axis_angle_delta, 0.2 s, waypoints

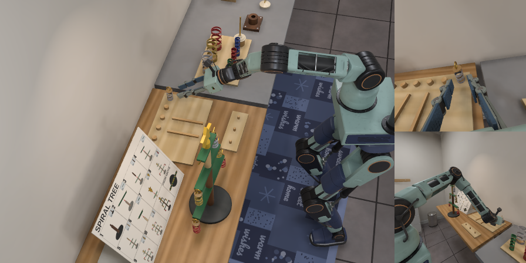R 706 -167 866, 88 -6 -47, -6 -100 0, 38. Base. Camera 540 1231 2435, 5 -60 -80, -100 -2 -5

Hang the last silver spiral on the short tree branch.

position: 1.7 0.2 -1.1; rotation: 0.03 -0.01 -1.00 0.5
base: 0.0 0.0 0.0
